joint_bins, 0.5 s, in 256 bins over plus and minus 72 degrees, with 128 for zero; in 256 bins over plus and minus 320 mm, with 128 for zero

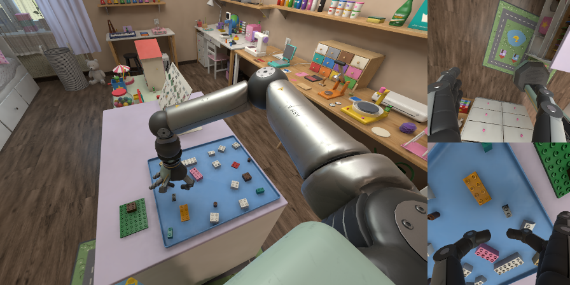R joints 95 26 -111 98 -70 1 112, 520 -120 72, 1 1 -100, 66 75 1, 24, tips 0 -22 129, 23 99 132, 0 20 131, -23 103 129. L joints -7 139 -13 100 -58 44 -160, 421 557 331, 0 0 -100, 0 -100 0, 126, tips 0 76 145, 23 -74 147, 0 -74 147, -23 -74 147. Torso joints 723. Base. Head -32 43. Camera 125 -41 674, 62 -38 -69, -52 -85 0

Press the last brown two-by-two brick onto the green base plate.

129 167 126 146 126 121 158 48 128 128 128 128 128 127 128 128 128 128 128 128 128 128 128 128 128 128 128 255 128 128 128 128 128 128 128 128 128 128 128 128 128 128 128 128 128 128
